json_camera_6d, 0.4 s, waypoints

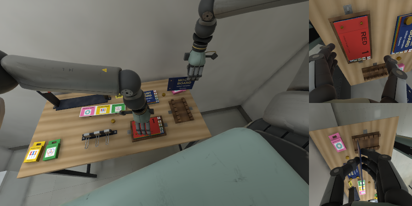R 190 -135 620, -2 67 74, 13 73 -67, 0, tips 0 -9 145, 23 8 146, 0 7 147, -23 7 146. L -44 87 606, 10 44 89, 4 -90 44, 122, tips 0 71 145, 23 -69 146, 0 -69 146, -23 -69 146. Base. Head -22 55. Camera 655, 0 -57 -82
{"right": {"position": [0.190, -0.135, 0.620], "rotation": [0.991, -0.083, 0.105, 0.132, 0.733, -0.667], "gripper": 0.000, "thumb": [0.000, -0.009, 0.145], "index": [0.023, 0.008, 0.146], "middle": [0.000, 0.007, 0.147], "ring": [-0.023, 0.007, 0.146]}, "left": {"position": [-0.044, 0.087, 0.606], "rotation": [-0.994, 0.003, 0.107, 0.044, -0.899, 0.436], "gripper": 0.122, "thumb": [0.000, 0.071, 0.145], "index": [0.023, -0.069, 0.146], "middle": [0.000, -0.069, 0.146], "ring": [-0.023, -0.069, 0.146]}, "base": [0.000, 0.000, 0.000], "head": [-0.380, 0.961]}

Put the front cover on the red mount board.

{"right": {"position": [0.170, -0.104, 0.594], "rotation": [0.976, 0.216, 0.001, -0.124, 0.566, -0.815], "gripper": 0.000, "thumb": [0.000, 0.004, 0.139], "index": [0.023, 0.003, 0.144], "middle": [0.000, -0.001, 0.144], "ring": [-0.023, 0.002, 0.144]}, "left": {"position": [-0.018, 0.036, 0.559], "rotation": [-0.865, -0.328, 0.379, 0.397, -0.910, 0.120], "gripper": 0.122, "thumb": [0.000, 0.071, 0.145], "index": [0.023, -0.069, 0.147], "middle": [0.000, -0.069, 0.147], "ring": [-0.023, -0.069, 0.146]}, "base": [0.000, 0.000, 0.000], "head": [-0.379, 0.961]}
